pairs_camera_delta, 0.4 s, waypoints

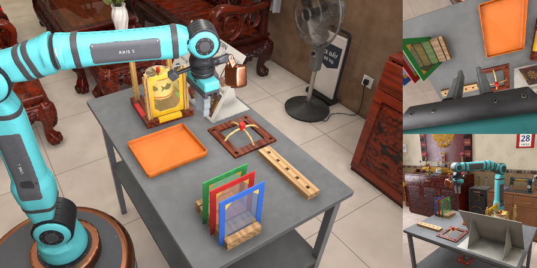R 4 -75 1098, 1 77 63, -49 -55 68, 26. Base. Camera 918, -1 -78 -63

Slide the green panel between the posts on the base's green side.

position x=+53 y=+117 z=-95 rotation rx=-0.5 ry=-1.0 rz=-0.5 | base forward=+0 left=+0 turn_left=+0.0
